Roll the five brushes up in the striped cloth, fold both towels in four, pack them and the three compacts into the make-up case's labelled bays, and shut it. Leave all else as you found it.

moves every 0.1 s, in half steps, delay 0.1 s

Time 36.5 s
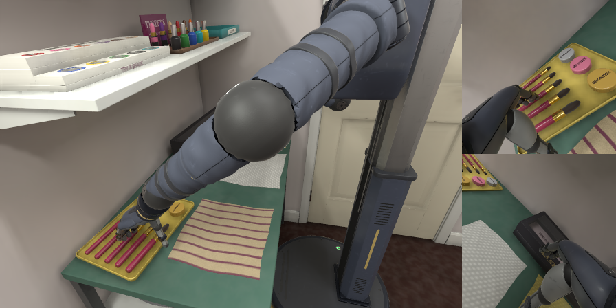C530 R511601497500600500400500509096t515488623i521606624m504606625r487607622l472604602e608585503 L435627368500600500591500459096t515512623i521398625m504395625r487394622l472400605e505527319

L500506500497500497500t500484501i500510500r500512500
L499510501499500496500t500487500i500510499m500511499r500512500l501507503
L499510501499500496500t500490500i500509500m500512500r500512500l501515502
L500506500t500487500i500511500m500512500r500512500l500516502
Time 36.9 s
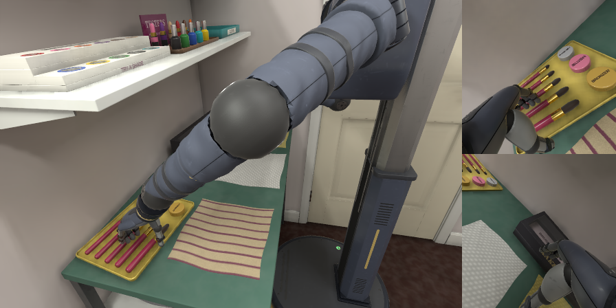C530 R511601497500600500400500509096t515488623i521606624m504606625r487607622l472604602e608585503 L435629368502600499591497459068t515494624i521410625m504411625r487409622l473411609e503527321

L500502500499500499500t500486500i500512500m500512500r500512500l500512500
Li500510500m500512500r500512500l500510500
Lt500491500i500512500m500512500r500512500l500511500
Lt500491500i500512500m500512500r500512500l500510500
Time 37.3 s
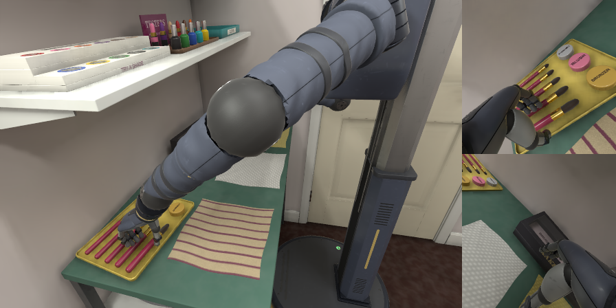C530 R511601497500600500400500509096t515488623i521606624m504606625r487607622l472604602e608585503 L435630368503600498591497459043t515481624i521423626m504424625r487423622l473426610e502527322

Lt500491500i500512500m500511500r500511500l500504500
Lt500497500i500506500m500505500r500505500l500503500
Lt500496500i500504500m500504500r500504500l500501500
Lt500498499i500503499m500501499
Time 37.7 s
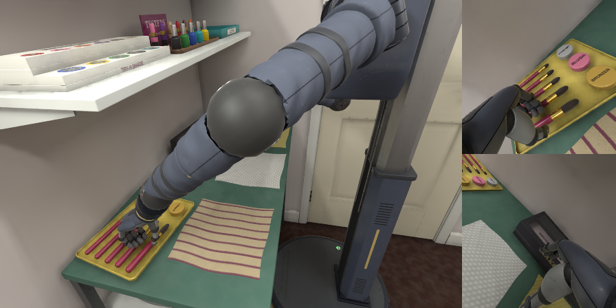C530 R511601497500600500400500509096t515488623i521606624m504606625r487607622l472604602e608585503 L435630368503600498591497459023t515473625i521435626m504435625r487434622l472433610e502527322

Lt500499500i500502500m500501500
Lt500497499i500502499m500501499
Lt501494499i500503499m500502500
Lt500499500i501500500m500499500
Lt500497499i500501500m500501500
Lt499502501i500498501m500499501
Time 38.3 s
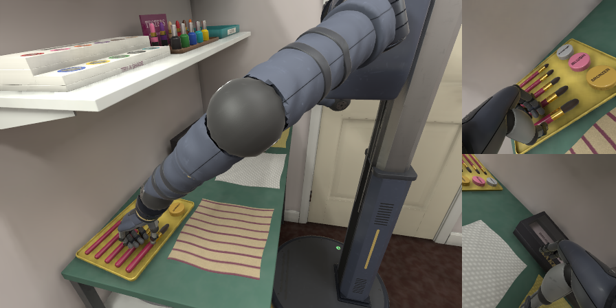C530 R511601497500600500400500509096t515488623i521606624m504606625r487607622l472604602e608585503 L435630368503600498591497459015t515468624i521438625m504437625r487436622l472434610e502527322

hold
Lt500502501
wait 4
L500502500
L500504500
L500508500
L500508500
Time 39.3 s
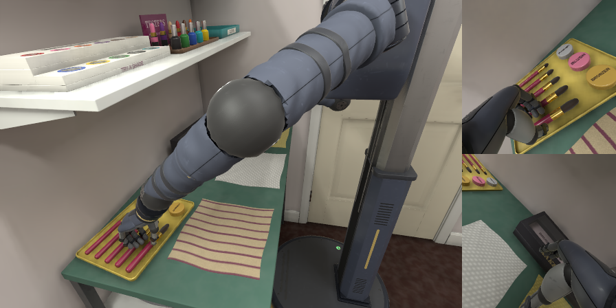C530 R511601497500600500400500509096t515488623i521606624m504606625r487607622l472604602e608585503 L435630368503600498591497459018t515469624i521437626m504436626r487436622l472434610e502527322

L500508500
L500508500
L500510500
L500508500
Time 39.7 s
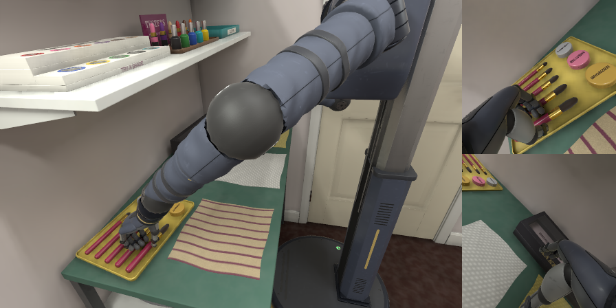C530 R511601497500600500400500509096t515488623i521606624m504606625r487607622l472604602e608585503 L435633368503600498591497459018t515469624i521437626m504436626r487436622l472434610e502529323

L501508499
L501508499
L501508501
L501506501
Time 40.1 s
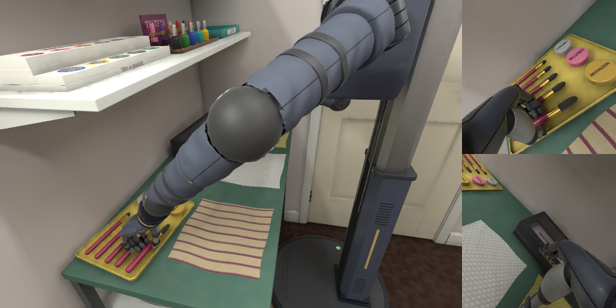C530 R511601497500600500400500509096t515488623i521606624m504606625r487607622l472604602e608585503 L435634368503600498591496459018t515469624i521437626m504436626r487436622l472434610e502530323

L503504500
Li500499500
L501506499
Lm500500499
hold
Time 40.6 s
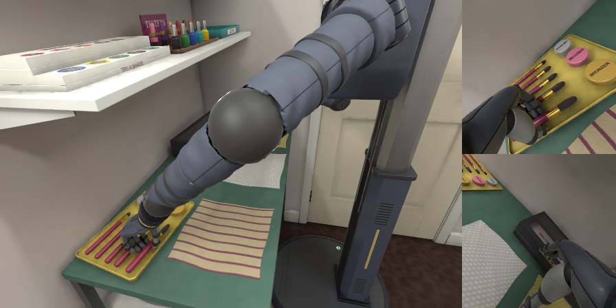C530 R511601497500600500400500509096t515488623i521606624m504606625r487607622l472604602e608585503 L435634368503600499591497459017t515469624i521437625m504437625r487436622l472434610e502531323

hold
Lt500495500i500504500m500504500r500505500l500506500
L504504499
Lt500495500i500504500r500505500l500506500
Lt500497499i500501500m500499500r500504500
L501504499t501492497i500503499m500500499
